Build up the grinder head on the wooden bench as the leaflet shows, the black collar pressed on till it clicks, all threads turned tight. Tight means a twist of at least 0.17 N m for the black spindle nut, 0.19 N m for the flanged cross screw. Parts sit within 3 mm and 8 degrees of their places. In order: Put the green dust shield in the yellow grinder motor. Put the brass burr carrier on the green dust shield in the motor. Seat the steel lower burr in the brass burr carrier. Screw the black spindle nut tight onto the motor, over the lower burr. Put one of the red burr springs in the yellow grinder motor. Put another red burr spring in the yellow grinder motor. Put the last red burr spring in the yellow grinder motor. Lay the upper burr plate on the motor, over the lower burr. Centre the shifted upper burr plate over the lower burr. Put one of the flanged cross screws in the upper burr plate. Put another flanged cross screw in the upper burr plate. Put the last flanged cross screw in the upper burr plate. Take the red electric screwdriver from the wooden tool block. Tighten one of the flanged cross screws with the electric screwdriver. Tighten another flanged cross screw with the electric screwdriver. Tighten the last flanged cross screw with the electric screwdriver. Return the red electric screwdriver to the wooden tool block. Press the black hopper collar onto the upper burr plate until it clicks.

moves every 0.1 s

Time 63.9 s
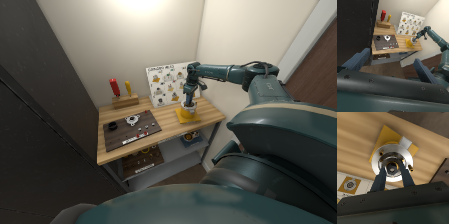C541 R534614401500600500442500418034e575544340 L423499256512561579598480500110e378523182 E462542

R501500500500496500500
R501500500500478500500
R501500500500458500500
R500500500500446500500e499497502
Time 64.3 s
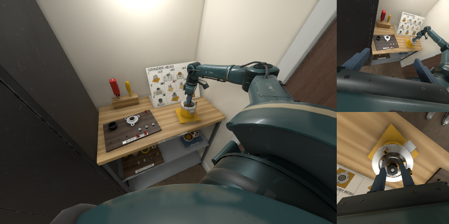C541 R535614401500600500469500405034e576544340 L423499256512561579598480500110e378523182 E462542

R500500500500444500500
R500500500500443500500
R500500500500443500500
R500500500500443500500
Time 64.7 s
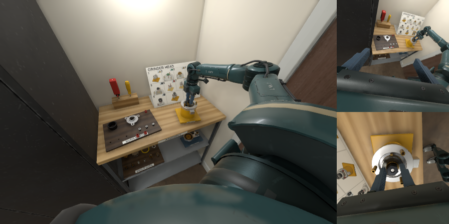C541 R535614401500600500547500412034e575543340 L423499257512561579598480500110e378522182 E462542

R500500500500444500500
R500500500500444500500
R500500500500444500500
R500500500500443500500
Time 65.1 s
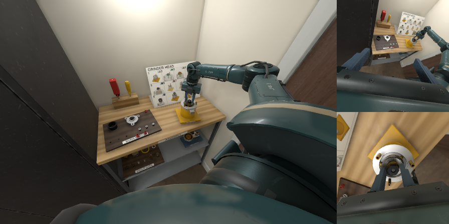C541 R534613401500600500596500473034e576544340 L423499256512561579598480500110e378522182 E462542

R500500500500443500500e500497500
R500500500500443500500
R500500500500444500500
R500500500500444500500
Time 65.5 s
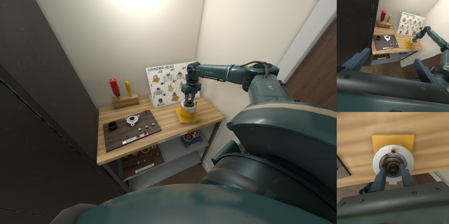C541 R535614401500600500586500551034e575544340 L423499256512560579598480500110e378523182 E462542

R500500500500444500500
R500500500500443500500
R500500500500443500500
R500500500500443500500
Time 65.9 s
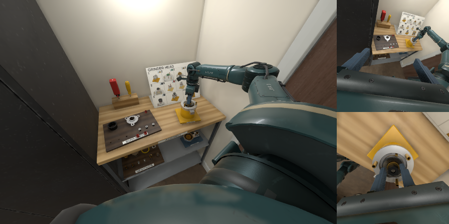C541 R534614401500600501523499597034e576544340 L423499256512561579598480500110e378523182 E462542

R501500500500444500500e500498501
R500500500500444500500
R500500500500443500500
R500500500499443500500
